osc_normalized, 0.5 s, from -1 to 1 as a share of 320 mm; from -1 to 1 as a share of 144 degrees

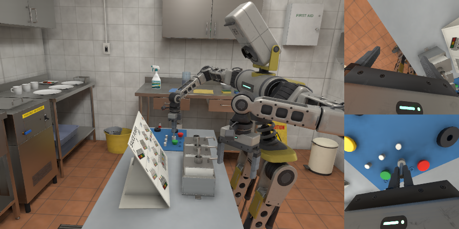R 371 -402 69, 0 0 -100, -49 -87 0, 11. L 310 380 233, 1 0 -100, 55 -84 0, 110. Base. Camera 629 1033 607, -16 -94 -29, -99 16 2

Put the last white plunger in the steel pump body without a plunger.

[-0.018, 0.112, 0.191, 0.004, 0.009, 0.004, 1.00, 0.000, 0.000, 0.000, 0.000, 0.000, 0.000, -1.00, 0.000, 0.000, 0.000]
